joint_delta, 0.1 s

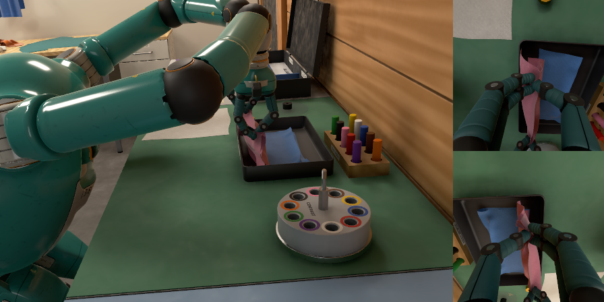R joints 128 53 -70 90 103 -100 -109, 538 -78 98, -1 1 -100, -100 7 2, 0, tips 0 -5 143, 12 7 145, -12 7 145. L joints 142 58 -92 92 -67 88 58, 538 99 99, 0 0 -100, 100 -8 0, 0, tips 0 13 142, 12 2 141, -12 4 144. Torso joints 299. Base. Camera 395 -927 433, 8 91 -40, 99 -12 -7

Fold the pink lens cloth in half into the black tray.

R498496499486493501491500t500522486i500482491m500482490 L496493500484497501490500t500479489i500509495m500518489 B500500500
